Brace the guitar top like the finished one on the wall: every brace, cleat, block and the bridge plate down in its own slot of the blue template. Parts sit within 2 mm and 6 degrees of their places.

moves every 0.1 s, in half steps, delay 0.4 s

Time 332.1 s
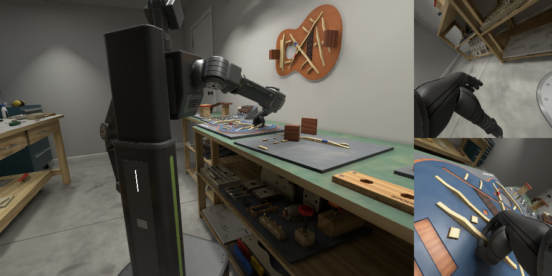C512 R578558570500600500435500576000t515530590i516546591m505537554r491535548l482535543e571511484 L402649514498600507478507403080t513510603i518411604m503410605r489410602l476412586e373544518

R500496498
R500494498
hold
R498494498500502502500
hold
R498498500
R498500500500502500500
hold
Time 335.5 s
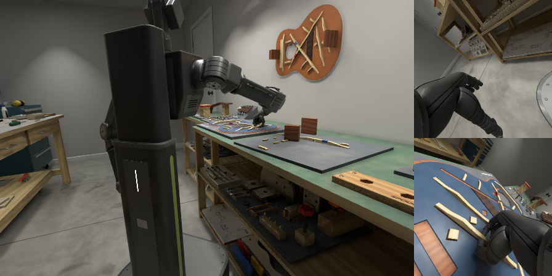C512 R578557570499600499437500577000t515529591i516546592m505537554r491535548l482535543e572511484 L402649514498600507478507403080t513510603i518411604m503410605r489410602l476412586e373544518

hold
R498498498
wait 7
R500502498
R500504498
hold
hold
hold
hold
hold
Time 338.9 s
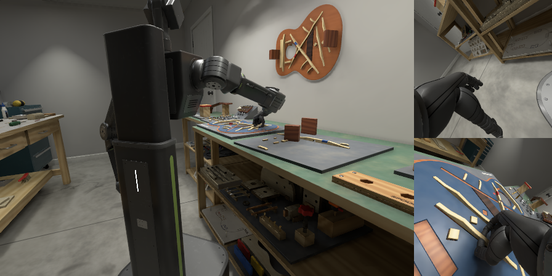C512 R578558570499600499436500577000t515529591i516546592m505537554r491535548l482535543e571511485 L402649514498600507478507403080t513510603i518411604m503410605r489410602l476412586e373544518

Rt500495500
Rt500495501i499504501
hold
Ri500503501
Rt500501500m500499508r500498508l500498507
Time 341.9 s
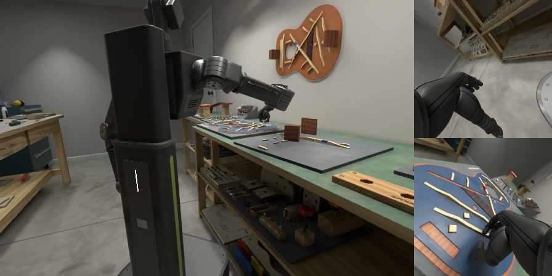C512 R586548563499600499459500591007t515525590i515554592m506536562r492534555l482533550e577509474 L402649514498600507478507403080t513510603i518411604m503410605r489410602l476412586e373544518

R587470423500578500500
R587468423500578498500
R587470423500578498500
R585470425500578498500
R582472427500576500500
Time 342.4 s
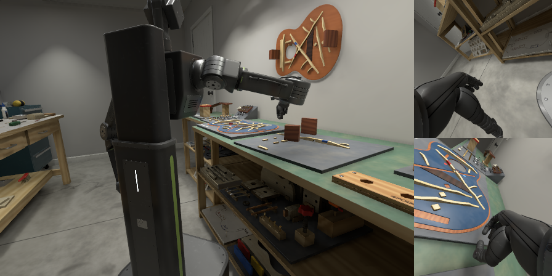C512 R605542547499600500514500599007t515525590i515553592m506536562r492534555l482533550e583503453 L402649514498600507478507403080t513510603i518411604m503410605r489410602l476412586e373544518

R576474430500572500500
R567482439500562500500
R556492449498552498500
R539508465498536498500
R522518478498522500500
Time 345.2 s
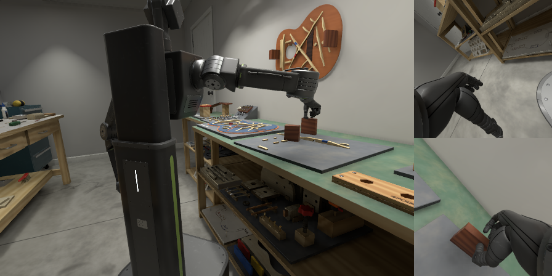C512 R633541522500600500586500551014t514521590i514558591m506536562r492534555l482533550e584496439 L402649514498600507478507403080t513510603i518411604m503410605r489410602l476412586e373544518

hold
Rt501504500i501495500
hold
hold
Rt500503500i500495500
hold
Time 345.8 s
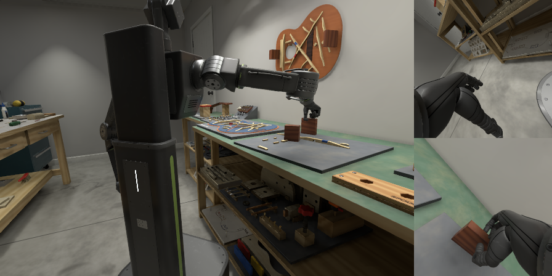C512 R633543522500600500586500551014t514521590i514558591m506536562r492534555l482533550e584497440 L402649514498600507478507403080t513510603i518411604m503410605r489410602l476412586e373544518

Ri500496500
Rt500499499i500499499
Rt500502499i501497498m500501498r500500498l500500499
Rt501504498i501496497m500500497l501500498
Rr500500497
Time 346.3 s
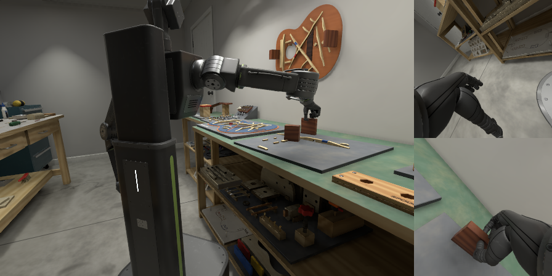C512 R633543522500600500586500551006t515525590i515551592m506536562r492534555l482533550e584497440 L402649514498600507478507403080t513510603i518411604m503410605r489410602l476412586e373544518

Rt501506498i501495498m500500497l501500498
Rm500500497r500500498l501500498
R498498498i501494498r500500498
Rt500505498m500500497r500500498l500500498
Rr500500498l500500498
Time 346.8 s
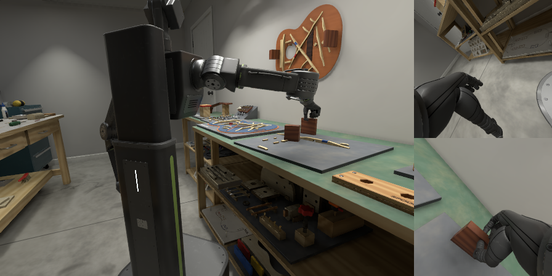C512 R633543522500600500586500551005t515525590i515550591m506536560r492534553l482533548e584497440 L402649514498600507478507403080t513510603i518411604m503410605r489410602l476412586e373544518

hold
Rm500500498r500500498l500501498
hold
hold
R498500498m500501499r500501499l500501499
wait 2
R496482500500498500500
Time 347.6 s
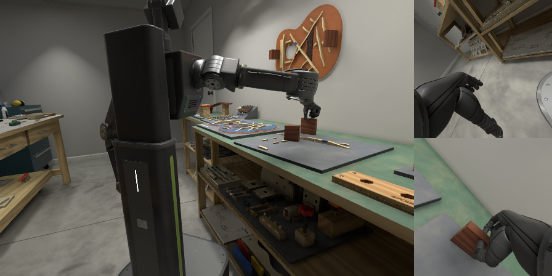C512 R633543522500600500586500551005t515526590i516550591m506537554r492534549l482534544e584497440 L402649514498600507478507403080t513510603i518411604m503410605r489410602l476412586e373544518

R490468503500492500500r500501499
R465462515500476500500
R438468527500458500500
R414478539500442498500
R402488546500432500500e500490494
R396494547500426500500
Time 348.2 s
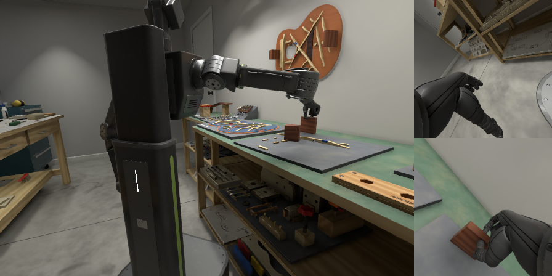C512 R632540522500600500584500554005t515526590i516550592m506537553r492535548l482535543e584496439 L402649514498600507478507403080t513510603i518411604m503410605r489410602l476412586e373544518

R394496549502424500500
R394496549502424500500
R394496549502424502500
R394498549500424502500
R394498549502424502500
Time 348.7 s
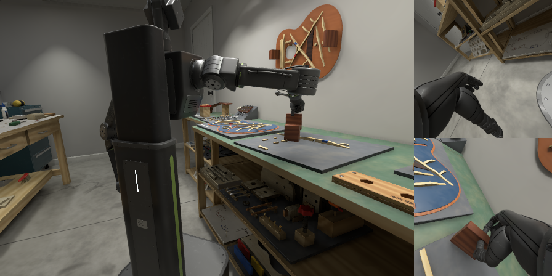C512 R614537531501600500553500585005t515526590i516550592m506537553r492535547l482535543e584494438 L402649514498600507478507403080t513510603i518411604m503410605r489410602l476412586e373544518

R400498548502428502500
R406498544502434502500
R419500537502442500500
R431504530502452500500
R450510522500466500500
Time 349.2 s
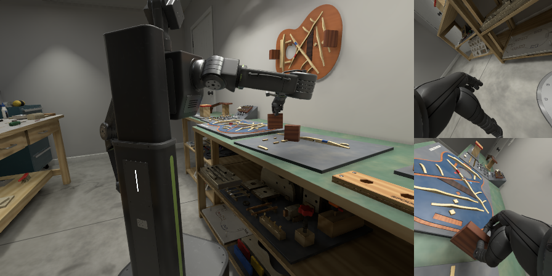C512 R592537542501600501501499600005t515526590i516550592m506537553r492535547l482535543e585498444 L402649514498600507478507403080t513510603i518411604m503410605r489410602l476412586e373544518

R467514513500478502500
R483512507500488502500
R492506501
hold
hold
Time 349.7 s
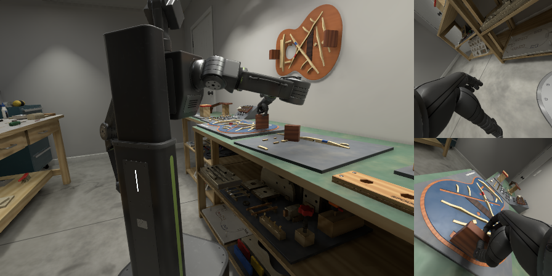C512 R577538549500600501465499594005t515526590i516550592m506537553r492535547l482535543e583503453 L402649514498600507478507403080t513510603i518411604m503410605r489410602l476412586e373544518

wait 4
R498498504502502500500
R495498510504502500500
R495502510
R496506506502502500500
R498508502
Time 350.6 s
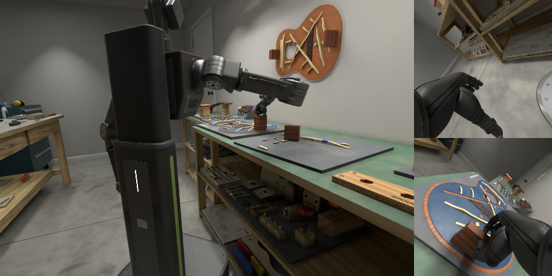C512 R576540550499600501462498592005t515526590i516550592m506537553r492535547l482535543e583504455 L402649514498600507478507403080t513510603i518411604m503410605r489410602l476412586e373544518

R498506498
R500504498
hold
hold
hold
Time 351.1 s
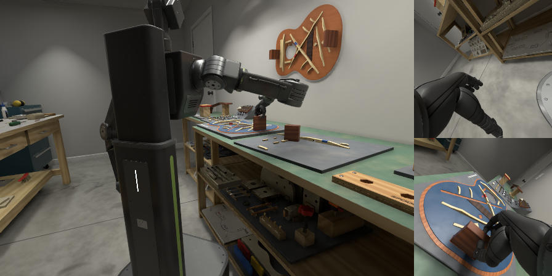C512 R575541551499600503463497593005t515526590i516550592m506537553r492535547l482535543e583505456 L402649514498600507478507403080t513510603i518411604m503410605r489410602l476412586e373544518

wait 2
Rt500503499i500497498
Rt500500501i500499500
Rt500499500i500501500
Rt500498500i500502500
Rt500497500i500503500
Rt500497500i500503500
Rt500497500i500504500m500500501r500500501l500500501
Rt499499500i499504500m500499505r500500503l500500502
Rm500500505r500499503l500499502
Rm500500505r500499506l500498505
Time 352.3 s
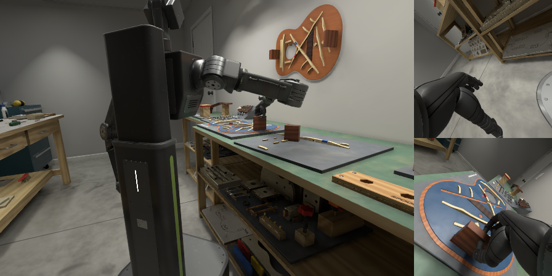C512 R575541551499600503463497593009t515524590i515552592m506537553r492535547l482535543e583505456 L402649514498600507478507403080t513510603i518411604m503410605r489410602l476412586e373544518

Rm500500505
Rl500500503
Rr500500502l501500502
hold
hold
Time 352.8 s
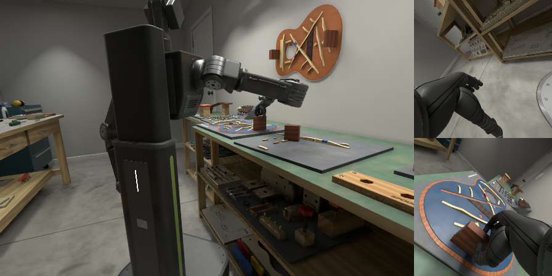C512 R575541551499600503463497593013t514521590i514557592m506537558r492534551l482534546e583505456 L402649514498600507478507403080t513510603i518411604m503410605r489410602l476412586e373544518

Rm500500501
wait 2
R498480498t499494500i499506500
R501460492500502500500t499493500i499507500
R511450463500516500500
R524454426500534500500
R539466391498550500500
R547478369498560500500
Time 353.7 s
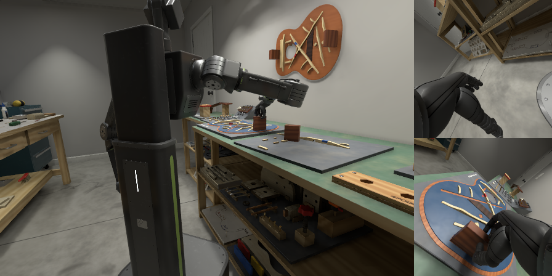C512 R575541551499600503463497593014t514520590i514558592m506537563r492534555l482533550e583505456 L402649514498600507478507403080t513510603i518411604m503410605r489410602l476412586e373544518

R550488360498566500500
R550494356498568500500
R550496356498568500500
R548496358498566502500e443386391
R548500363498562502500e438402406
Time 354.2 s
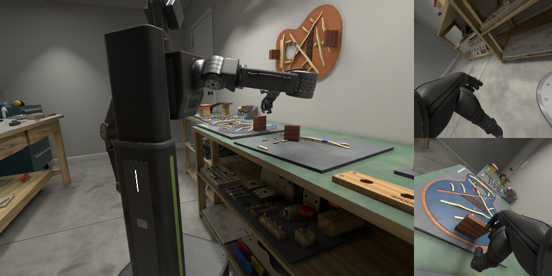C512 R581532536500600503487497599023t513514590i513564592m506537563r492534555l482533550e584495438 L402649514498600507478507403080t513510603i518411604m503410605r489410602l476412586e373544518

R543506373498558502500
R537520395498548502500
R529530420498538500500
R518538451498524500500
R508538475
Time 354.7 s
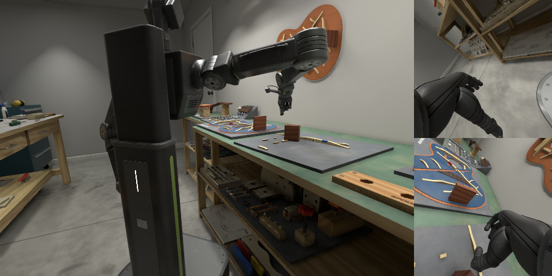C512 R592532506501600502536498593023t513514590i513564592m506537563r492534555l482533550e575471411 L402649514498600507478507403080t513510603i518411604m503410605r489410602l476412586e373544518

R503526490498504500500
R500514498
R498504500
hold
hold
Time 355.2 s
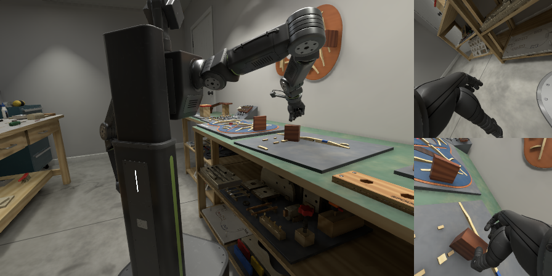C512 R598538490500600501559499581023t513514590i513564592m506537563r492534555l482533550e568464404 L402649514498600507478507403080t513510603i518411604m503410605r489410602l476412586e373544518

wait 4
R500500502
hold
hold
R498498500
hold
hold
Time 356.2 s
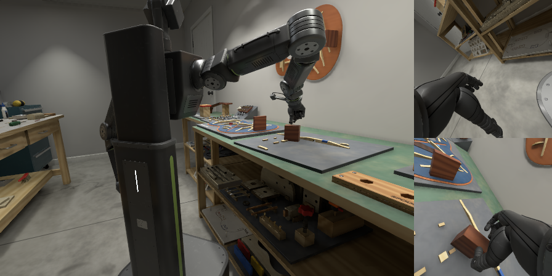C512 R598540489501600500559500581023t513514590i513564592m506537563r492534555l482533550e569464404 L402649514498600507478507403080t513510603i518411604m503410605r489410602l476412586e373544518

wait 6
R500502500
R500506500500498500500
R500510500
R498514498
R498518498
R498522500
R498520500
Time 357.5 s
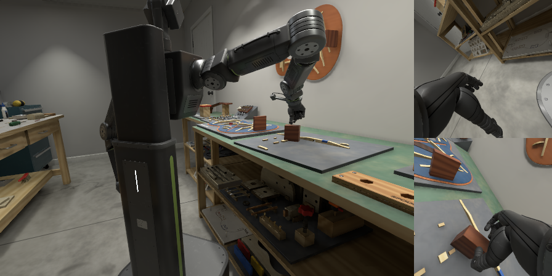C512 R598540490500600500559500581023t513514590i513564592m506537563r492534555l482533550e569465404 L402649514498600507478507403080t513510603i518411604m503410605r489410602l476412586e373544518

R500516500
hold
hold
hold
hold
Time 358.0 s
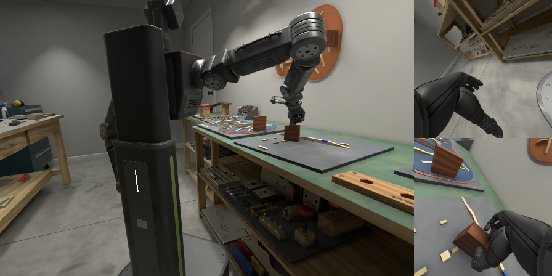C512 R598544490500600500558500581023t513514590i513564592m506537563r492534555l482533550e570466405 L402649514498600507478507403080t513510603i518411604m503410605r489410602l476412586e373544518

Rt501505500i501495500
hold
Rt501504500i501495500
Ri500495500
Rt500501500i500495500
Rt500502500i500495500
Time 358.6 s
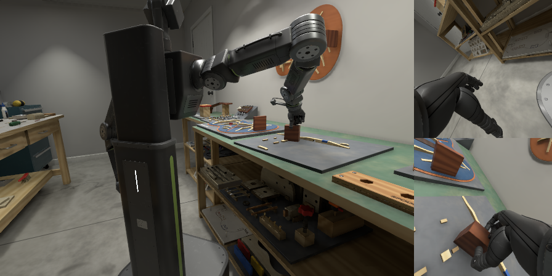C512 R598546490500600500558500581020t513516590i514562592m506537563r492534555l482533550e571467406 L402649514498600507478507403080t513510603i518411604m503410605r489410602l476412586e373544518

Rt500500499i500499499
Rt500503499i501497498m500500498r500500499l500500499
Rt500505498i501495497m500500497r500500497l500500498
hold
Rt501505499i501493498m500500497l501500498
Rm500500497r500500498l501500498
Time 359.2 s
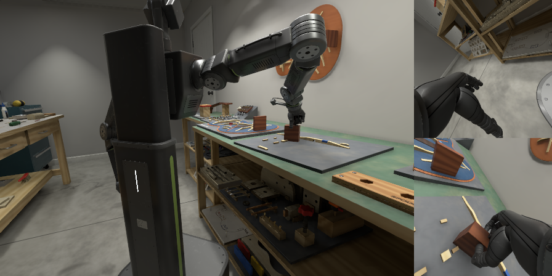C512 R598546490500600500558500581015t514519590i514557592m506537563r492534555l482533550e571467406 L402649514498600507478507403080t513510603i518411604m503410605r489410602l476412586e373544518

Rr499500498
Rt500505498m500500497r499500498l500500498
hold
Rm500500497r500500498l500500498
R498496500
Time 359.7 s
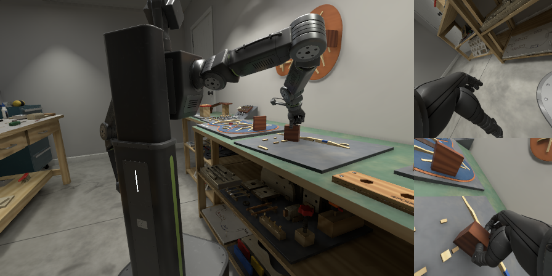C512 R598546490500600500558500581014t515520591i514557592m506537558r492534552l483533547e571467406 L402649514498600507478507403080t513510603i518411604m503410605r489410602l476412586e373544518

R498480500
R498456500m500501498r500501498l500501499
R498420500
R496390504500498500500e472464480
R482376521500492500500
R466382545500484500500
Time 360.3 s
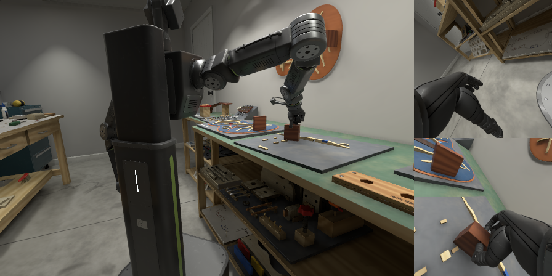C512 R598544490500600500558500581013t515521591i514557592m506537554r492534549l482533544e570466405 L402649514498600507478507403080t513510603i518411604m503410605r489410602l476412586e373544518

R445414578500472500500
R429450606500462500500
R417478624500454502500
R413494629500452502500
R411500631502452502500
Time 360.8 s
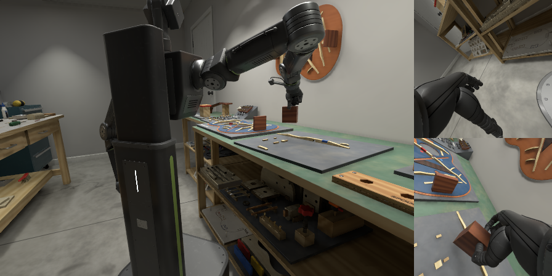C512 R595522494501600500554500584014t515521591i514557592m506538552r492535547l482534543e566461403 L402649514498600507478507403080t513510603i518411604m503410605r489410602l476412586e373544518

R411502631502452500500e552646649
R409502631502454500500e531628663
R407502633502452500500e514584666
R405502633502452500500e505536657
R407500633502452498500e495502652
